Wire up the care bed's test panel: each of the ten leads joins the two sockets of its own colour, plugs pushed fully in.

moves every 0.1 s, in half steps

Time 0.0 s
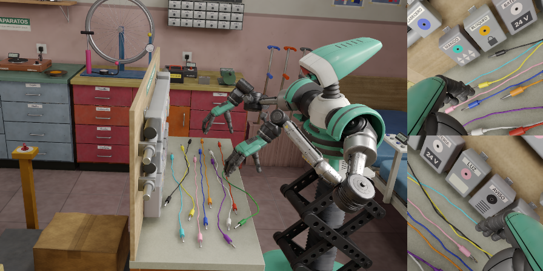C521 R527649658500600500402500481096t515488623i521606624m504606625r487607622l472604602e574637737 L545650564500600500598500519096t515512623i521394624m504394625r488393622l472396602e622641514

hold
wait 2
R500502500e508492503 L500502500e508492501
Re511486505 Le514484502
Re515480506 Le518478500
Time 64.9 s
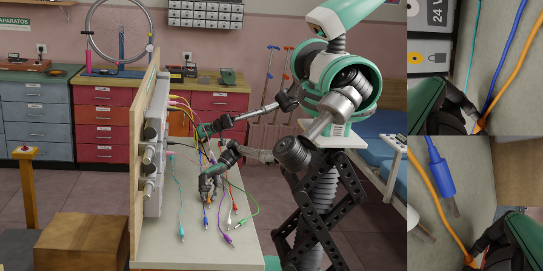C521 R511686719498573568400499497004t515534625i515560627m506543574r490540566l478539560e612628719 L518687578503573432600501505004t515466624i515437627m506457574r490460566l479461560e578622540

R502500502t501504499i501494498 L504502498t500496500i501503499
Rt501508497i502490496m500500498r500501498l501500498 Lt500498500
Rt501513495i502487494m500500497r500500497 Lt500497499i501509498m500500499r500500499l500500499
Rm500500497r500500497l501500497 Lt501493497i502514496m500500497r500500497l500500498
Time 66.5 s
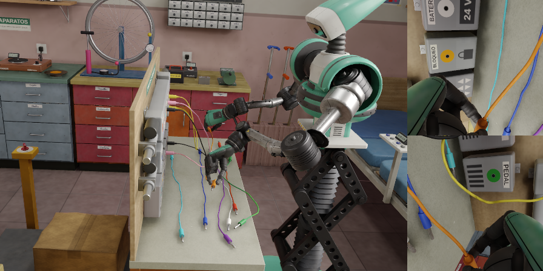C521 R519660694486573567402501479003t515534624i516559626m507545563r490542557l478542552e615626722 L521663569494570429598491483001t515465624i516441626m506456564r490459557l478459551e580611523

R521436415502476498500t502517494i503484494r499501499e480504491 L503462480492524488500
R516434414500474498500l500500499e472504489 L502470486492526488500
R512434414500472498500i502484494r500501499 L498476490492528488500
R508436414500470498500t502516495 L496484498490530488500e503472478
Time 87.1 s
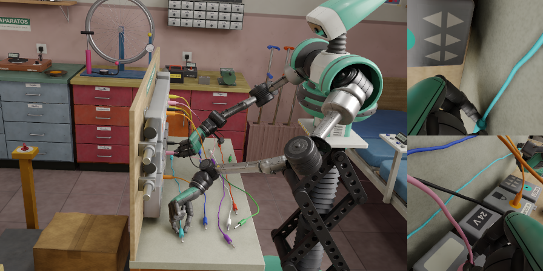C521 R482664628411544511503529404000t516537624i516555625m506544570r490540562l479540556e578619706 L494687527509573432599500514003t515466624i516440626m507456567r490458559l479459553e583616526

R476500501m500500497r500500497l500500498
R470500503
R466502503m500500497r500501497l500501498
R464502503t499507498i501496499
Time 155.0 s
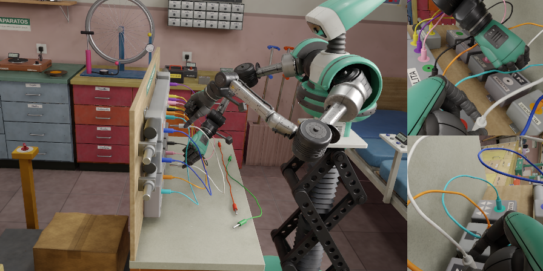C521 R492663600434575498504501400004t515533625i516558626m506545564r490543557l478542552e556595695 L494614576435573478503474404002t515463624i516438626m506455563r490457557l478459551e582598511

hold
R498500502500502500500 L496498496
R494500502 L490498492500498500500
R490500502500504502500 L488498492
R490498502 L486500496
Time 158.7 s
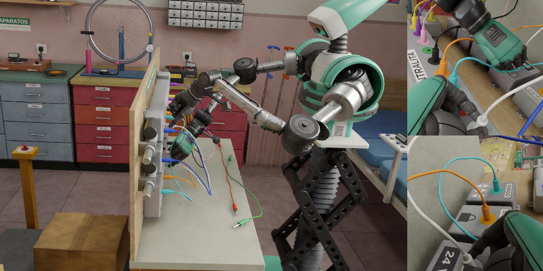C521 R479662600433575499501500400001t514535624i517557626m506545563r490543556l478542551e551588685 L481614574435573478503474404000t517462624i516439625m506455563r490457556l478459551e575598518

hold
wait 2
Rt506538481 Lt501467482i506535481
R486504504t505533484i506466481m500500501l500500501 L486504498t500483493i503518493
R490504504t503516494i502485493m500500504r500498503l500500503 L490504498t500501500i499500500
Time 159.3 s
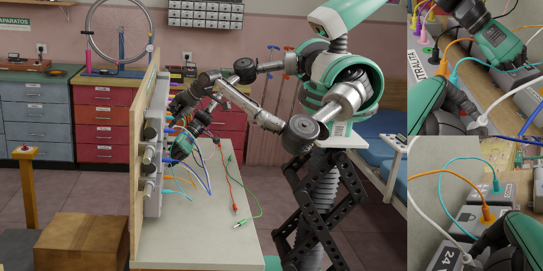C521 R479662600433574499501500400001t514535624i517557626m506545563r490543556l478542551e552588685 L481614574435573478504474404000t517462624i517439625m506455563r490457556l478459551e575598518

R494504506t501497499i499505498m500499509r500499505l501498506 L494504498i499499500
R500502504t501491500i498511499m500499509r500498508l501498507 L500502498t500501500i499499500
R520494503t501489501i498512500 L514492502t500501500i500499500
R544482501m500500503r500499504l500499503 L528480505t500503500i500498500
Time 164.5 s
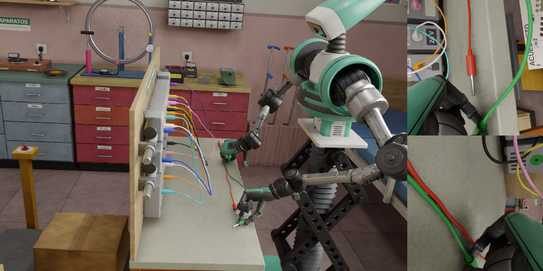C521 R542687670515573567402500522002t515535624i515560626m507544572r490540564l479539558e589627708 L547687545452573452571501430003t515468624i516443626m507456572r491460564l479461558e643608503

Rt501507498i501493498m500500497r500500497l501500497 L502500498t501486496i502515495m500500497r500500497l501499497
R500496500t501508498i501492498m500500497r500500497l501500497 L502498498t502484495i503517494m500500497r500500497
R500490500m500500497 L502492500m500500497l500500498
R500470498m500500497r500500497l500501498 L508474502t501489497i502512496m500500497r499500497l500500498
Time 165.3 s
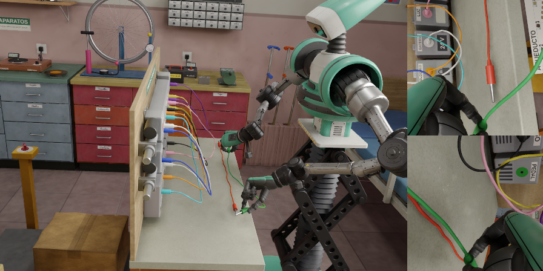C521 R541675669509571570401503510003t515535625i515560626m507544565r490540559l479540553e588624712 L549677550451573452571501429003t515468624i516443626m507456565r490459558l479460552e642603500

R484468502506464490500 L484472554500504500500r499498499
R486472504508464490500r500501499l500501499 L482478554500504500500
R486472504508464490500e489466530 L484478554500504500500
R486472504506464490500 L486478554500504500500
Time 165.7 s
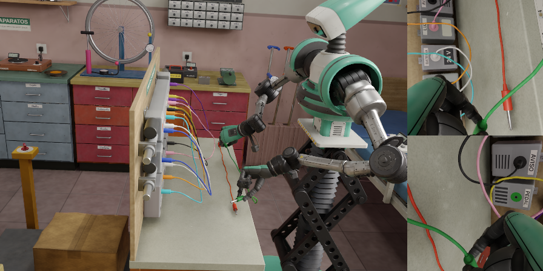C521 R537669670495567574402510484003t515535625i515560626m507544564r490541558l478541552e586618717 L545672561450573453569500427003t515468624i516443626m507456565r490457557l478459552e639610504

R486470504506462490500 L484476554500504500500
R486472504506462490500 L484476554502504500500
R486472504508464490500 L484476554502504500500
R486472504508464490500 L484478552500504500500
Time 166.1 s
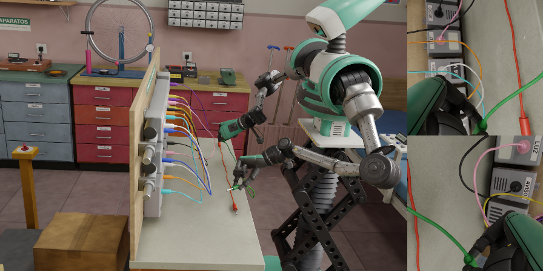C521 R533663671480564575410519460003t515535625i515560626m507544564r490541558l478542552e586611724 L542667572449573455567501425003t515468624i516443626m507456565r490457557l478459552e636619510

R486470506506464490500 L484476552500506500500
R486472506506464490500 L484474554500506500500
R484470506506464490500t502510497i502491497r500501499 L482470556502506500500
R484472506506464490500t501508497i501492497m500501499l500500499 L482468558502506500500
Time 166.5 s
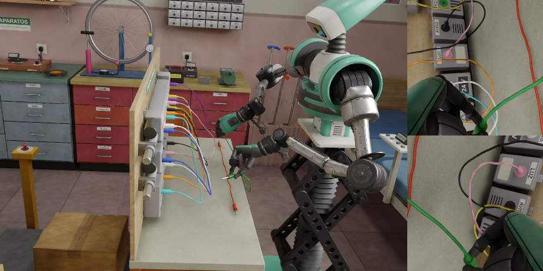C521 R529657672465562571425527439002t515535625i516560626m507544564r490542557l478542552e588603731 L539661584447574457564501423003t515468624i516443626m507456565r490457557l478459552e631627517

R484472506506464490500t501509497i501491497 L482464560502508500500
R484472506508464490500t501511497i501490497 L480456561502512500500
R482472505508462490500t501512496i502488496 L478448563502514500500
R480472505506464490500t501514496i502487496r500501499 L476438567502516500500t501491498
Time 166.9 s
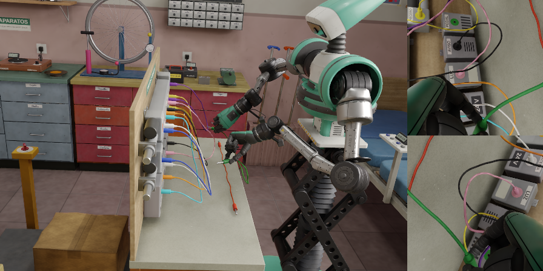C521 R525651672452561563446536424002t515536624i515560626m507545564r490542557l478542551e591595736 L534652597444574463557502418003t515468624i516443626m507456565r490457557l478459552e622633525

R480474505506466490500t502515495i503485495m500500499 L476430571502520500500i501508498
R482476503506468490500t502516494i503483494 L474422571502522500500
R482478503504470492500 L474418567504524500500
R480480503504470492500 L474416567504524500500t501492498
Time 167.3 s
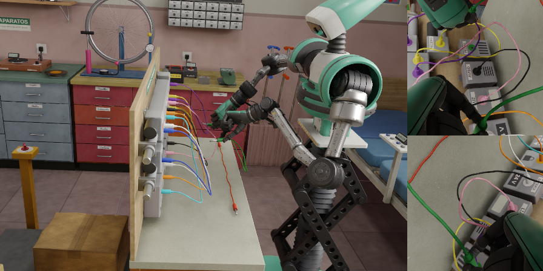C521 R521646673442562553467542415002t516536624i516560626m507545563r490543556l478542551e593589739 L529636612438574473543503410003t515467624i516442626m507456565r490457557l478459552e607636535

R480480505506470492500t501514495i502485495 L474416567504524500500t502491497i502511496m500499499l500499500
R480482505506472492500t501515494i502483494 L470416567504526500500t502489497i502512496l500499499
R474488505506472492500 L466418563502526500500t501487496i502513495m500499499r500500499
R454504507504474492500t501511496i502488496 L448432555500526500500t501485495i502514495m500500499
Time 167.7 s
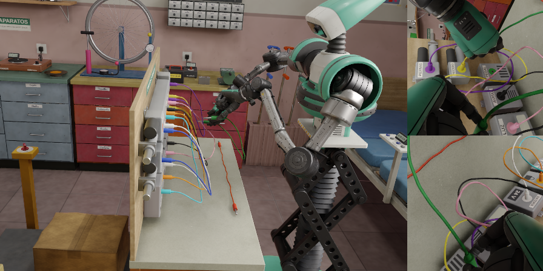C521 R516643673436563544488547413002t516536624i515560626m507545563r490543556l478542551e594585740 L522619626434574486526504403004t516467624i516443626m507455564r490457556l478458551e589632547

R434522506504476492500t501509497i502490497 L431450542498526498500t501484494i503516494
R420540510504480494500t501511497i502488497e461512479 L417472526498524498500t502483494r500499499
R418552510502484496500t501513496i502487496e457514473 L414488511498520498500e446456502
R424558514t501515495i502485495 L414496503496516500500t501484495e450450491
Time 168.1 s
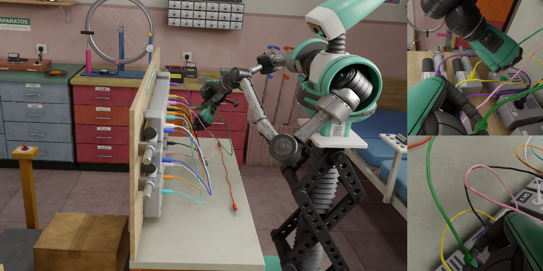C521 R499652675434565537501549413002t516536624i516560626m507545563r490543556l478542551e586587736 L506614632434575494510501400003t516467624i516443626m507455563r490457556l478458551e576624552

R435560518502494500500t502516495i503483494 L420496502496512500500e456454497
R453556521 L434498502498508500500e470466505
R467546517500498500500 L450502503500506500500e476474501
R484524510t501516494i503482493 L472500501e486482496
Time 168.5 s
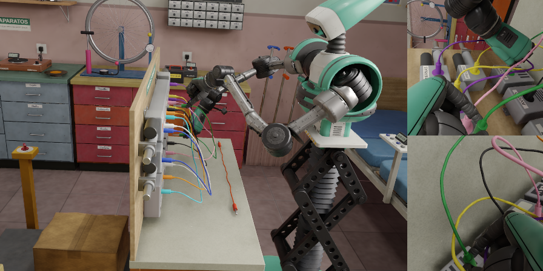C521 R490663679433565536502550413002t516536624i516560626m507545563r490543556l478542551e581591731 L493613633434575497504499400003t516467624i516443626m507455563r490457556l478458551e568615552

Rt501514495i502484494 L490500498t502486496i502514495
R500498500t500509497i501489496 Lt501491497i501509497
Rt500508498i500491497 Lt501492498i501508498
Rm500500501r500500501 Lr500500501
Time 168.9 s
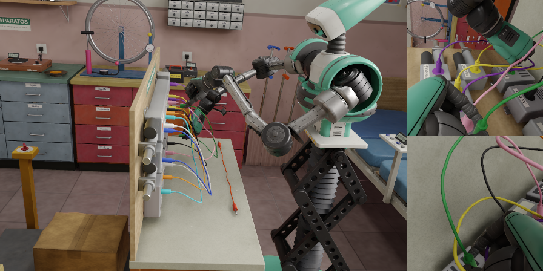C521 R489663679433565536502550413003t516535625i516560626m507545563r490543556l478542551e580592731 L493613633434575497504500400004t516467624i516442626m507455563r490457556l478458551e568615551

Lt501492498m500500501l501500501
Rl501500501 Li501509497r500501501
hold
hold
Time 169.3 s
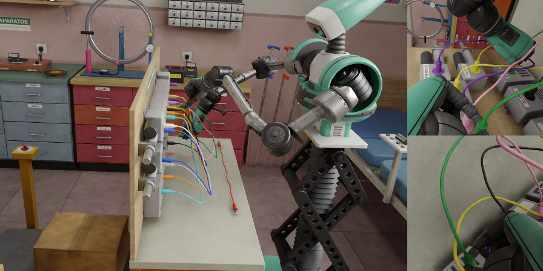C521 R489663679433565536502550413003t516535625i516560626m507545563r490543557l479542552e580592731 L493613633434575497504500400004t516467624i516442626m507455564r490458557l479458552e568615551

R500498504500500504500 L498500498500502498500
R496498506500500508500 L494500496
R492500508 L492500496500502498500
R488500506500500504500 L492500496500502498500
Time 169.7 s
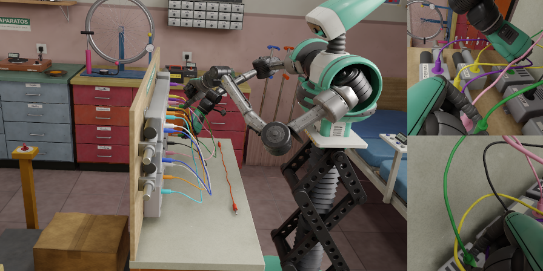C521 R488663680431563536501550413003t516535625i516560626m507545563r490543557l479542552e581592732 L492613632435576498502500400004t516467624i516442626m507455564r490458557l479458552e567614551

R486498502 L488500498500504498500
R486498500 L484500498
R486498500 L484500498
R486500500 L484500498e492486496
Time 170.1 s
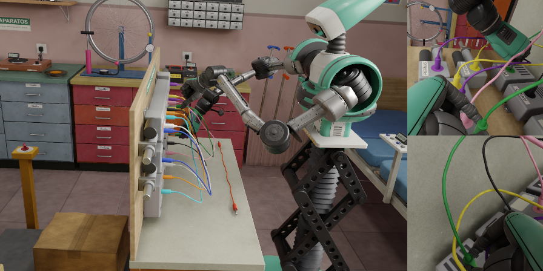C521 R485663680430562536500550413003t516535625i516560626m507545563r490543557l479542552e580592730 L489613632435576499501500400004t516467624i516442626m507455564r490458557l479458552e566613552

R488498498 L484500500e488480490
R488498500 L486498498e490482490
Le494490496
L498498500
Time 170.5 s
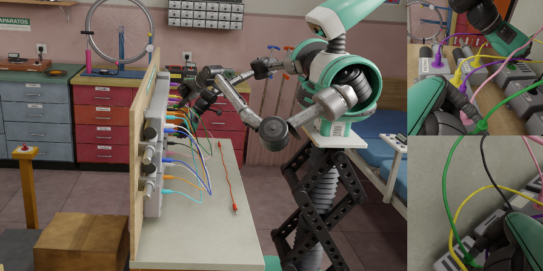C521 R483663680430562535500550413003t516535625i516560626m507545563r490543557l479542552e578592729 L486613631435576499501499400004t516467624i516442626m507455564r490458557l479458552e564610550

hold
hold
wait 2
R490500500t501513496i502486496m500499501r500499500 L490500500t501487496i502513496
R478500499t501519493i503481493 L480500499t502482494i503519493
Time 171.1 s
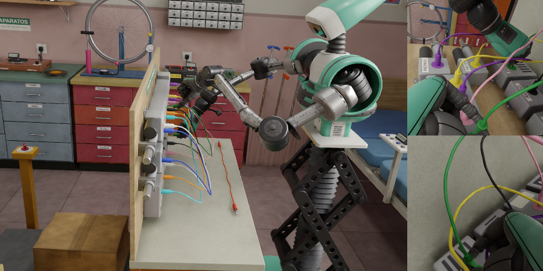C521 R483663680430562536500550413003t516535625i516560626m507545564r490543557l479542552e578592729 L486614632435576499501499400003t516467624i516442626m507455564r490458557l479458552e564609551

R472500499i503480493r499500499 L474500499t502481493
R470498501t501521492i503479491m500501499l500500499 L470500497t501479492i503521491m500500499r500499499l500500499
R470500501t502525490i505475489 L470502495t502475490i504525489
R468500503500500502500t502528488i506472487 L468502495t501472488i504529486
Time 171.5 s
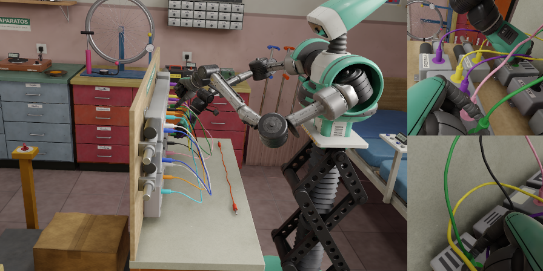C521 R480663680431563535501550413002t517536625i516559625m507545563r490543557l478542551e575593726 L482613632435576500500500400002t519466624i520443627m507455563r490457556l478458551e563607552

R464502503t502532485i506469484 L466504495t500469486i502533482
R466502503t503535482i507466481 L468506495t502466483i506536480
Rt503538480i508463479 L476504495t503463481i508538478
hold
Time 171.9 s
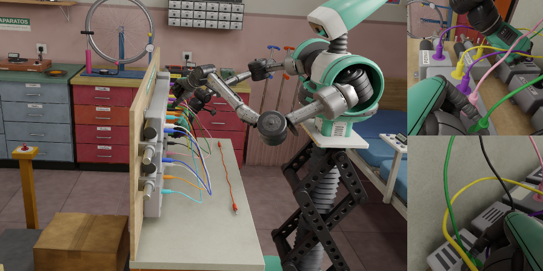C521 R477663680430563535501550413001t518536624i516559625m507545563r490543556l478541551e574594724 L480613632436576500500500400001t518465624i516443626m507455563r490457556l478458551e562606554

hold
hold
hold
hold
R484504506t502534483i507466482 L484506496t500480492i503521491
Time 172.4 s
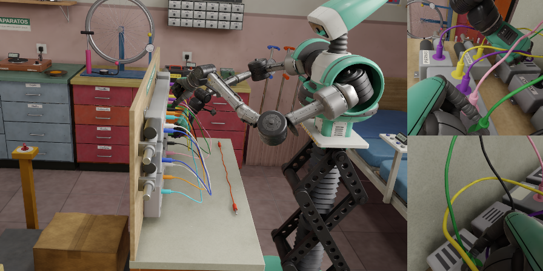C521 R477663680430563535501550413001t518536624i516559625m507545563r490543556l478541551e574594724 L480613632436576500500500400001t518465624i516443626m507455563r490457556l478458551e562606554

R490504506t500518492i503482492m499500503r500500502l500499501 L490506496t499500500i500501500
R492504504t498499499i500500499m499497507r500498506l501498506 L494506498t499501500i497499500
R498500504t497492500i499508500m500499506r501498508l501498505 L502506498t499502500e498496488
R514488496t497491500i499509500m500500505l500499503 L518490499t500502500i498500499e501494482
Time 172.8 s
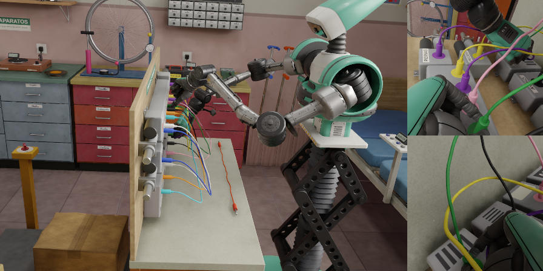C521 R476663680430562535501550413004t516533624i516561625m506543569r490541562l479539556e574593725 L479613631435576499501500400005t518467624i517440627m507455563r490457556l478458551e562606552

R538476485t498492500i499508500m500500504r500499504l500500502 L538474499500498500500t501503500i499499499
R561468478t499497500i499504500m500500505 L562470498500494500500t499507500i498492498m500502503r500502503l500501503
R575472478t500500501i500500501m500500503 L578480494500488500500t498505501i498492499m500502504r500501503
R585478480t500501500i500498500l500500502 L586492489498482500500i499495499m499501507r500502507l501502506
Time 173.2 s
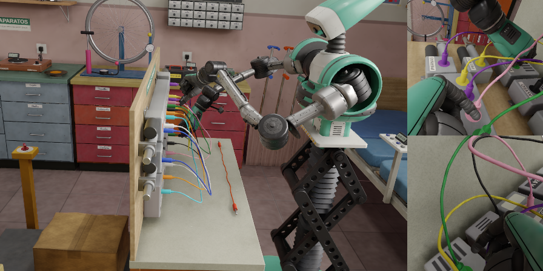C521 R487658676430562535500550413015t514526624i515569625m506543574r490540566l478539558e580591731 L490609630435576497505500400012t517472624i515434625m507457566r490458559l478459553e564608548

R589482483t501503500 L589504483498476500500t498500500r500501505
R590482491t501509498i501493498m500500499r500500499l501500500 L587516477498472500500i500501500r500500504l500500503
R592480499t501512498i501490498m500500497r500500497l501501497 L583528470498470500500m500500502r500500502l500500502
R592478505t500498500i500501500m500500501r500500501l500500501 L579536466498468500500m500500502r500500502l500500502
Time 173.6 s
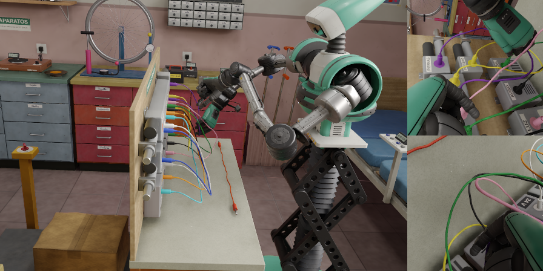C521 R506654674430562535500550413004t515534623i516562624m507543573r490540565l479540558e590588738 L508612625437576484523499403013t515472624i515432625m506457570r490459564l478460558e571614542

R590478511r500500501 L573540464498468500500m500500502
R574482510l500500502 L561536468500474500500m500500502r500501501
R554486508l501500501 L545530475500480500500m500500502r500501501
R528492505 L522518487m500499502
